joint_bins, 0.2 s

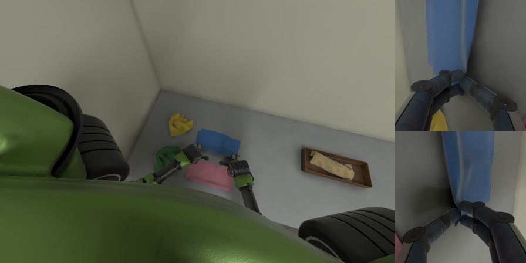R joints -27 -27 110 -2 -78 28, 365 -128 827, 71 0 -71, 71 0 71, 0, tips 0 -9 146, 12 7 147, -12 6 147. L joints -35 -25 108 -3 -79 36, 365 101 826, 71 1 -71, -71 -1 -71, 0, tips 0 8 146, 12 -3 147, -12 -3 146. Torso joints 724. Base. Head 18 66. Camera 88 18 1707, 39 13 -91, 30 -95 0

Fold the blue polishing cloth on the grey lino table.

128 128 128 128 128 128 27 128 114 130 128 141 130 128 142 130 128 128 128 128 128 128 25 128 142 130 128 112 130 128 114 130 128 128 128 128 128 128
